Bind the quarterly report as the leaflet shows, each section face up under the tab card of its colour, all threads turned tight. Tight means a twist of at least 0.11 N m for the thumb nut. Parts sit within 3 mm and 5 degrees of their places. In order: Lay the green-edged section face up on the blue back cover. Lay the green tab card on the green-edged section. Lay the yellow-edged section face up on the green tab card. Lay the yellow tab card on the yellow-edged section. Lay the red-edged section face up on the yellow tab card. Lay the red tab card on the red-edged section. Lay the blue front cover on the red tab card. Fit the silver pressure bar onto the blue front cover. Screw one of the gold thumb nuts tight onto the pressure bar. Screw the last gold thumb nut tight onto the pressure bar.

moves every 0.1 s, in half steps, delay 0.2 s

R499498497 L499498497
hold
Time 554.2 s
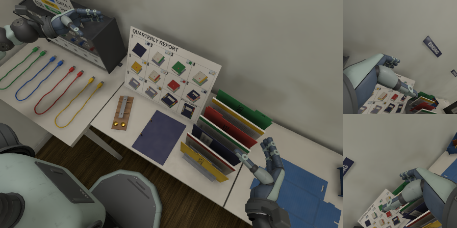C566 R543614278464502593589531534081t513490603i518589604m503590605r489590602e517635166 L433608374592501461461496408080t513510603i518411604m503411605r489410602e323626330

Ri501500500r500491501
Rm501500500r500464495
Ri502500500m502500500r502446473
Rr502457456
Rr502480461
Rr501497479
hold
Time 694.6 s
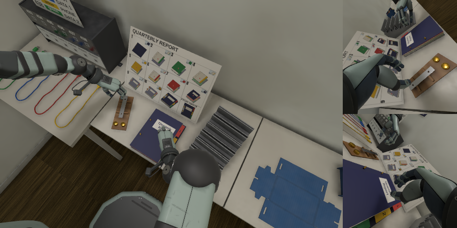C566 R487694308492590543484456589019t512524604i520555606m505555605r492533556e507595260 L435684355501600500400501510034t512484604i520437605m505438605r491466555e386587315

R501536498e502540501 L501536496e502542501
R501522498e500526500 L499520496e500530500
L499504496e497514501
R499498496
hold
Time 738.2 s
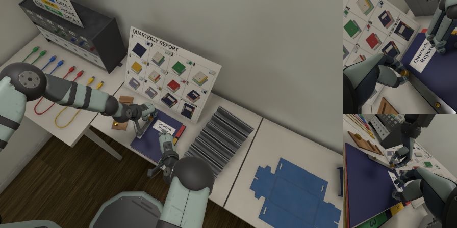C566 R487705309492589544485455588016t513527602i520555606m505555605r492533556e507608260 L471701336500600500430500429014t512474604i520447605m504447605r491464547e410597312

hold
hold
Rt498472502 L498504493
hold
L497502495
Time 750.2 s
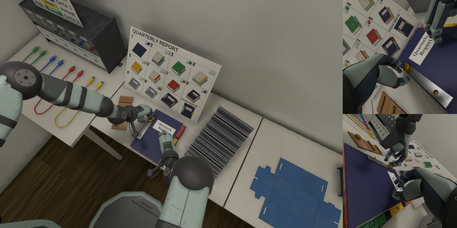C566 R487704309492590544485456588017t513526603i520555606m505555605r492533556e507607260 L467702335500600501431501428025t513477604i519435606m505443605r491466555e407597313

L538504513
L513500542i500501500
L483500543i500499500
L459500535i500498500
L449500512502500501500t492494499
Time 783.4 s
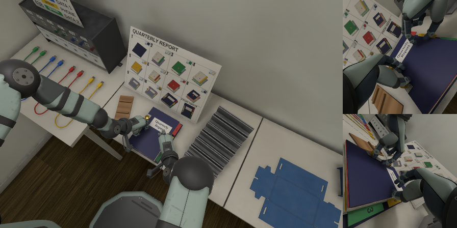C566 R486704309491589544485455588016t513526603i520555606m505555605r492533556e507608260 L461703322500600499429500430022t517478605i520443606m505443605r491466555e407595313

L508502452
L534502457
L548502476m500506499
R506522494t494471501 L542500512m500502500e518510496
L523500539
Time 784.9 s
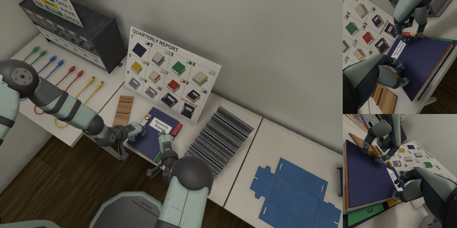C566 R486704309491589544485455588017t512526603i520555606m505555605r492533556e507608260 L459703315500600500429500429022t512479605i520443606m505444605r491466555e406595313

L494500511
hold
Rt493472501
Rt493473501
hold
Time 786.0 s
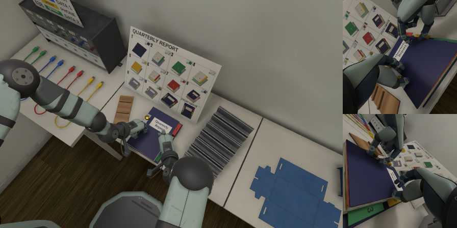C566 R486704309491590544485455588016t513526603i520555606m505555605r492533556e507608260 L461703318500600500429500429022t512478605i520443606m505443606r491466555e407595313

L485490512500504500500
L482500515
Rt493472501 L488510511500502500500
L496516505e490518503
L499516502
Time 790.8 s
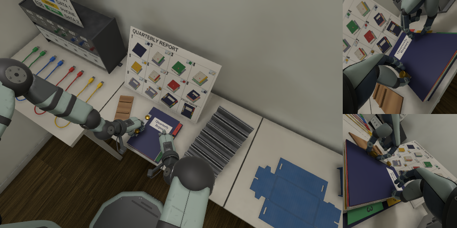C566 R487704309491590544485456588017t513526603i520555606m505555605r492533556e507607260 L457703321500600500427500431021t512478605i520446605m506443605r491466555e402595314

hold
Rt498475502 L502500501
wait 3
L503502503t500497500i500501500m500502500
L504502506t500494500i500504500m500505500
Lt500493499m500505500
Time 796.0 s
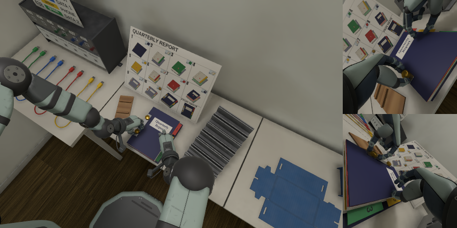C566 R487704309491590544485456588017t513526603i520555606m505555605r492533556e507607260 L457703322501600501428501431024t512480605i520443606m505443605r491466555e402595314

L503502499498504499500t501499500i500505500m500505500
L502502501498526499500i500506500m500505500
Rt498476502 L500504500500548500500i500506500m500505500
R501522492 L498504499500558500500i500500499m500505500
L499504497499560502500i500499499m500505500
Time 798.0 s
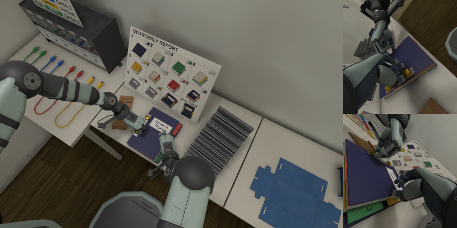C566 R487704309491590544485456588016t514526604i520555606m505555605r492533556e507607260 L458703322501600500408501538000t507468602i523450607m503464601r491465549e407596313

L493500496t507486495i494515495m502502499r500500501
Lt506500500i495504497m501492501r500501504
L494500498t506511502i495494498m501486501
L495498496t507513502i496493498m501485502r500501505
Rt496475502 L497498497t507512502i498494498m501486502r500500504
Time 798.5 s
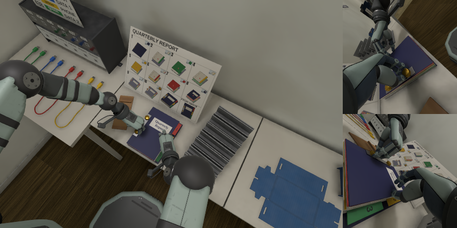C566 R487704309491590544485456588017t513526603i520555606m505555605r492533556e507607260 L457703322501600500408501538002t507468602i523448607m505458603r491466550e407596313

Li498496499m500491501
R502522494 Lt500501500i499499500m500496500
Rt497476502 Lt499498500i500501501m499500500
Lm500501500
hold
Rt497475502
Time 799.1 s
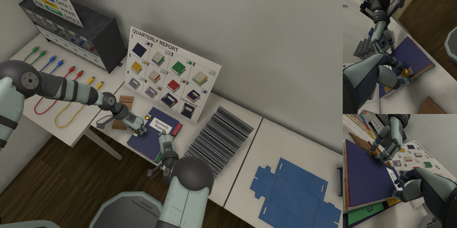C566 R487704309491590544485456588016t513526603i520555606m505555605r492533556e507607260 L457703322500600500408500538025t513479604i520442605m505442605r491466555e407596313

L500500500500482500500e488500504
L500500500500452500500
Rt497475502 L502500501500432500500
L503500499500426500500
L503500499501426503500e482494502
L502500501501426503500
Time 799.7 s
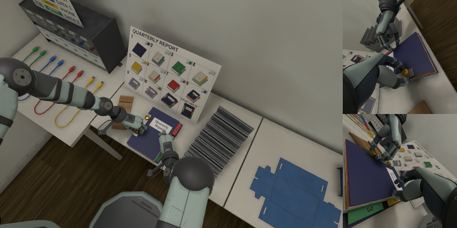C566 R487704309491590544485456588016t513526604i520555606m505555605r492533556e507607260 L457703322501600500400501508023t513479604i520443605m505443605r491466555e403594314

Rt497474501 L502500501500426500500
L502500501500426500500
L502500501500442500500
L502500501499472502500
L511500504t501498500
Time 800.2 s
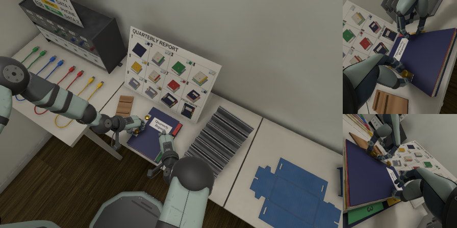C566 R487704309491590544485456588016t513526603i520555606m505555605r492533556e507607260 L457703322500600500420500440024t512479605i520443605m505443605r491466555e402594314

L530500512
L521502520
Rt498474502 L490500528t503490499
L468500521t503485498
Rt498475502 L460500495t502484498e462500506
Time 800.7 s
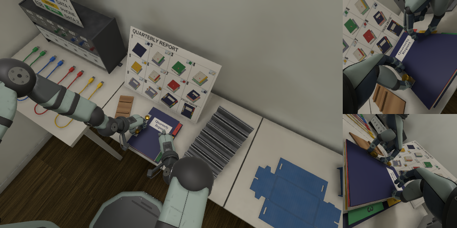C566 R487704309492590544485455588016t512526603i520555606m505555605r492533556e507607260 L459703323499600499428499431034t511489605i520443605m505443605r491466555e405595314

L474500466t500494499
L503500453t499501500
L525500464t499504501
L533502490i500507499
L525502508i500507499
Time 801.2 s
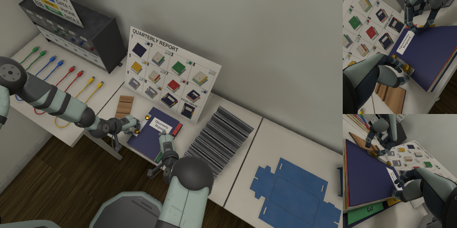C566 R487704309492590543485456588016t513526603i520555606m505555605r492533556e507607260 L453703321500600500428500430022t514475604i520437606m505443605r491466555e400594314

L505502516i500502500m500503500
L495502513m500501500
L496500507i500499500
Lt498499499
hold
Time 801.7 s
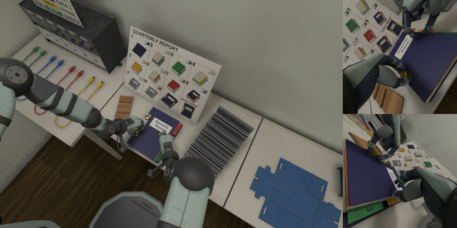C566 R487704309491590544485455588016t513526603i520555606m505555605r492533556e507607260 L457703321500600499428499431023t514479605i520444606m505443605r491466555e403595314

hold
Rt497475502
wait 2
Lt501500500i500504500m500503500
L501502498i500505500m500505500
Rt498475502 Li500505500
L499502497500504500500i500505500m500505500
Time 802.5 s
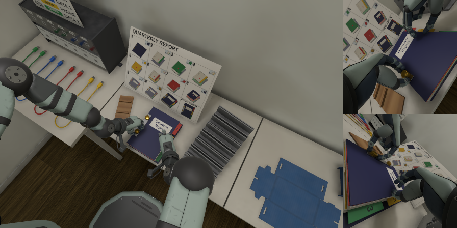C566 R487704309491590544485456588016t513527603i520555606m505555605r492533556e507607260 L457703322500600499428499431023t512479604i520444605m505444605r491466555e403595314

L499502497500526500500i500505500m500505500
L500502500500550500500i500506500m500505500
L500502500500558500500i500500499m500503500
L499502497498560499500t500490498i499506498m500504498r500500499
L499502497498562499500t501479494i498511495m499508495r500500497
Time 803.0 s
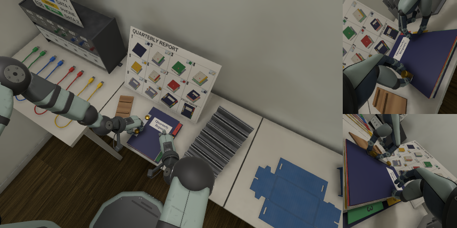C566 R487704309491590544485456588016t513526603i520555606m505555605r492533556e507607260 L457703322500600500416500446016t513480604i520450606m505451605r491466555e401594314

L499502497500562500500t502473490i497516494m499511493
L498500499500560500500e506510500
Rt497476502 L498500499500560500500t504474490i496517493m499513494r500500498
L498500499498560499500t504475490i496518493r500500498
L498500499498556499500m501512494r500500498
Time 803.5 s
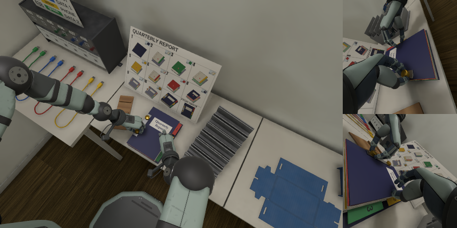C566 R487704309491590544485456588016t513527603i520555606m505555605r492533556e507607260 L457703322500600500400500501012t512475604i521449606m505452605r491466552e402594314

L498500499500534500500t503479492m503503498r500500498
Rt497475502 Lt502483494i498519492m502501499r500499498
Lt500481493i498521492m500502499r500499498
R500520494 Lt500478491i497522491m500503498r500499498
L497500497499500502500t500477490m500505497
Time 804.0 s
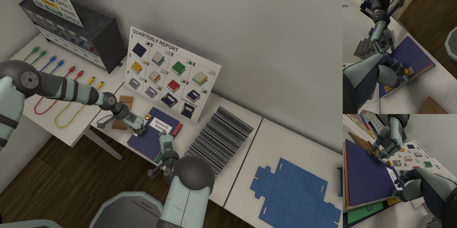C566 R487704309491590543485456588016t514527603i520555606m505555605r492533556e507607260 L457703322500600500408500538009t515474604i519447607m504458603r491466549e406596313

Lt504475490i491522491m500510496r500499499
Rt496475502 Lt508476491m500512495
hold
Lt508482494i492517493m500509496
Lt502494498i497506498m500503498
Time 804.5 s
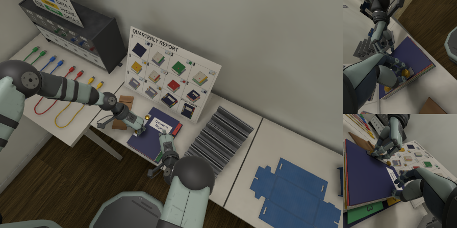C566 R487704309491590544485456588016t514527603i520555606m505555605r492533556e507607260 L457703322500600500408501539006t508472603i525451606m504455605r491464547e406596313

Lt499500499i500501499m500499499
L496500499t499500499i500500499
L497498497t499501500m500499500
Lt500501500i499500500m500499500
Rt496474501 Lt500503500i500498500m500498500
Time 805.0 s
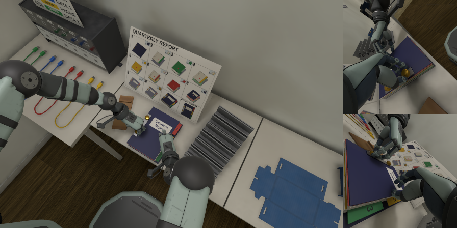C566 R487704309491590544485456588016t513527604i520555606m505555605r492533556e507607260 L457703322500600500408500539009t508473603i526449606m504453605r491464547e406596313

Lt502506500i498493499m500491499r500501502
Lt503506501i497492499m500490500r500501504
Lt504504501i496495499m501490500r500501504
L502500501500482500500t503500501i497499500m501496501r500501505
L502500501500444500500i497502500m501500500r500501504
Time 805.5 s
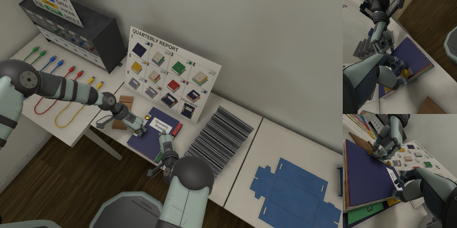C566 R487704309491590544485456588016t513526603i520555606m505555605r492533556e507607260 L456703322500600500408500538021t509478603i524443605m504445604r491465549e406596313

L502500501499412502500m501502500r500501504
L502498501501402503500m500502500
Rt497475502 L501500498501400503500t501500500e487498502
L503500499502400501500
Rt497476502 L502500501502416501500
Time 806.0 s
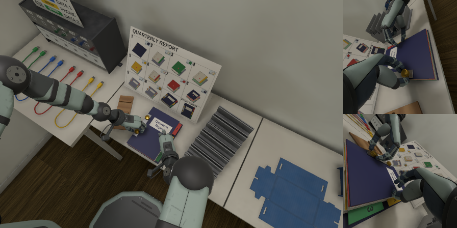C566 R487704309491590544485456588016t512526603i520555606m505555605r492533556e507607260 L456703322499600499402499482023t512478604i520443605m505442605r491466555e401593314

R502522494 L502498501502456501500
Rt498476502 L509500503502488501500
L524502510
Rt498477503 L523502518
L497500527t502495500
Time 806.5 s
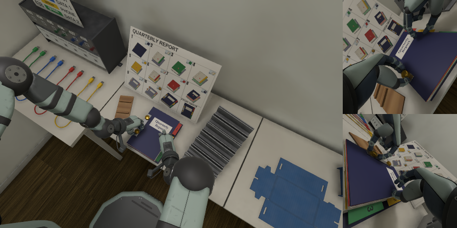C566 R487704309491590544485455588016t513526603i520555606m505555605r492533556e507607260 L457703322500600500428500430024t512479604i520443605m505443605r491466556e403594314

L469500523t502489499
L460500501t501488499
Rt498475502 L472500471t500494499e475504504
L498500455t499500500e496504501
Rt498475501 L524502455
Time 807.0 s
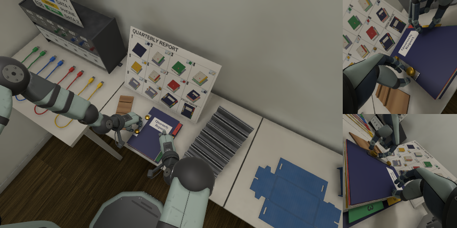C566 R487704309491590544485456588015t513528604i520555606m505555605r492533556e507607260 L454703325500600500428500431022t513478604i520443605m505443605r491466556e401593314

R501520496t498474501 L544502469i500506499
L547502493t500501500i499508499
L531502525i500503500m501505499
R500520494 L504500544i500501500m501501500
Rt497474502 L475500542i500499500
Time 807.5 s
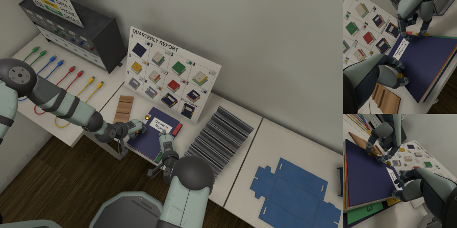C566 R487704309491590543485456588016t513526603i520555606m505555605r492533556e507607260 L460703318500600500428500431023t512478604i520443605m505442605r491466556e405595314

L456498531
R500520494 L450500504t492496499
R500522494t495473501 L469500475t493494499
L498500455t498498500
Rt496473501 L520502454t500500501
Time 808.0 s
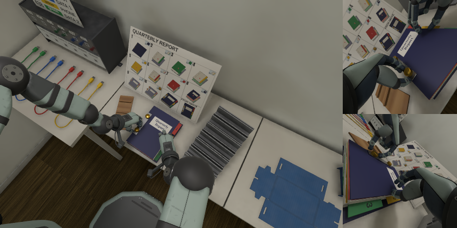C566 R487704309491589544485455588016t514527604i520555606m505555605r492533556e507607260 L453703325500600500428500431024t514480604i520443605m506443605r491466556e400594314

R503520492 L531504477i500511499m500501500
L530504500t501501500i499510498
L508502513i500503499m500507498
L495500513i500499500
Lm500501500
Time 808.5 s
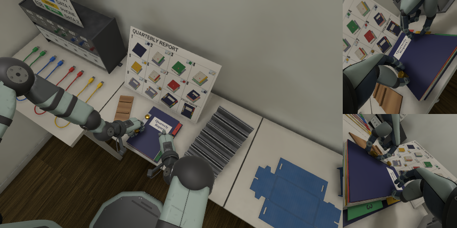C566 R487704309491590544485456588017t513526603i520555606m505555605r492533556e507607260 L457703320500600500428500431023t512478605i520444605m506441606r491466556e404594314

Lm500499500
L500500500
Lm500499500
hold
hold
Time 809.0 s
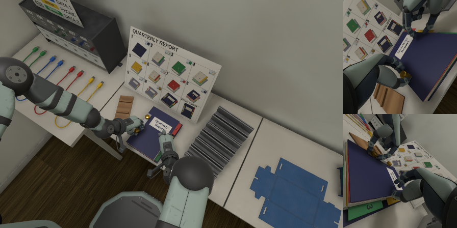C566 R487704309491590544485456588017t513526603i520555606m505555605r492533556e507607260 L456703322500600500428500431022t512479604i520443605m505443605r491466556e403594314

L501500504t500497500i500502500m500502500
L500502506t500495500i500504500m500505500
Rt496475502 L499502504i500504500
L499502502500504500500t500501500i500504500m500505500e489506502
L501502503500526500500t500501500i500501500m500503500e484502503
L500502500501550498500t501488497i499504499m500504498r500500499
